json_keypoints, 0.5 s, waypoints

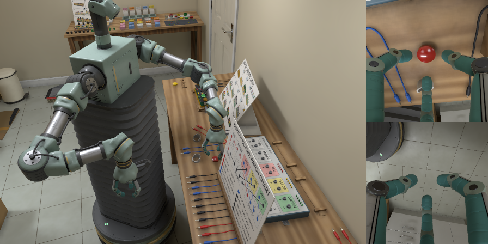R 302 -385 107, -2 -2 -100, 29 -96 1, 35, tips 0 -25 147, 22 13 147, -22 13 147. L 545 11 51, 0 0 -100, 78 -63 0, 52, tips 0 34 147, 29 -17 147, -29 -17 147. Base. Camera 838 -1031 1016, -33 74 -58, 93 37 -4
{"right": {"points": [304.5, -382.4, 227.0, 294.5, -358.2, 106.6, 310.4, -411.1, 107.4], "thumb": [0.0, -25.4, 147.0], "index": [21.8, 13.4, 146.8], "middle": [-22.3, 13.1, 146.9]}, "left": {"points": [545.0, 11.2, 170.9, 572.6, -11.6, 50.9, 517.2, 33.6, 50.9], "thumb": [0.0, 33.8, 146.9], "index": [29.3, -16.9, 146.7], "middle": [-29.0, -17.1, 146.8]}, "base": [0.0, 0.0, 0.000]}

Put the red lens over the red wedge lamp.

{"right": {"points": [304.7, -382.3, 226.9, 294.6, -358.2, 106.6, 310.5, -411.0, 107.3], "index": [22.0, 13.3, 147.0], "middle": [-22.3, 13.2, 147.0]}, "left": {"points": [545.2, 12.9, 134.7, 572.7, -10.1, 14.7, 517.4, 35.7, 14.7], "thumb": [0.0, 33.6, 147.0], "index": [29.4, -16.8, 146.7], "middle": [-28.8, -16.9, 146.6]}}
